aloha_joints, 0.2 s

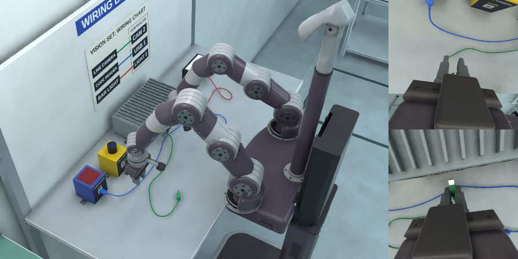R joints -18 52 -7 106 -27 12 43, 532 -61 871, 30 0 -95, 0 -100 1, 14. L joints 14 31 -1 117 16 30 -29, 444 255 952, 11 -12 -99, -1 -99 11, 23. Torso joints 701. Base. Camera -241 1128 2312, 33 -62 -71, -87 -49 2
[0.249, 0.533, -0.010, 2.037, 0.287, 0.515, -0.501, 0.24, -0.309, 0.915, -0.120, 1.855, -0.469, 0.216, 0.749, 0.15, 0.701, 0.000, 0.000, 0.000]

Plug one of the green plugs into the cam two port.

[0.246, 0.533, -0.011, 2.037, 0.279, 0.515, -0.491, 0.24, -0.307, 0.918, -0.119, 1.847, -0.465, 0.220, 0.743, 0.00, 0.701, 0.000, 0.000, 0.000]
